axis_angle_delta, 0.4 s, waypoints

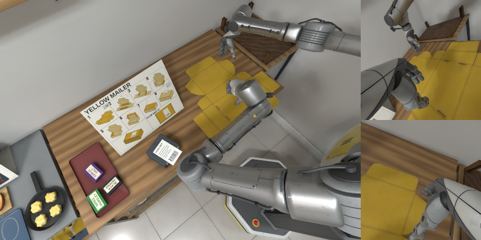R 773 -177 77, -49 25 -84, 83 -15 -53, 104, tips 9 -10 133, 25 112 135, 6 113 135, -11 113 131. L 510 26 145, 0 1 -100, -86 51 0, 45, tips 14 -21 134, 25 -83 135, 6 -82 135, -11 -84 131. Base. Camera 258 496 916, 37 -22 -90, -59 -80 -5

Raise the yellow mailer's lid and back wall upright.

right position: -0.1 -0.1 -0.1; rotation: -0.47 -0.85 -0.25 0.3; thumb: 0.0 0.0 0.0; index: 0.0 0.0 0.0; middle: 0.0 0.0 0.0; ring: 0.0 0.0 0.0
left position: -4.2 -6.7 -6.9; rotation: -0.01 0.01 -1.00 13.0; gripper: 4.8; thumb: -0.1 0.2 0.0; index: 0.0 -0.1 0.0; middle: 0.0 0.0 0.0; ring: 0.0 0.0 0.0
base: 0.0 0.0 0.0
